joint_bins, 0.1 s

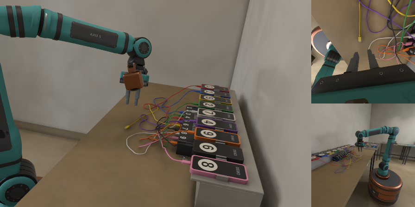R joints -27 -10 113 -12 87 132, 482 160 120, -6 -26 -96, 97 -23 1, 26. Camera 495 -807 513, 8 92 -37, 99 -5 10

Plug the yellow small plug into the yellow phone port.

128 129 131 130 125 138 61
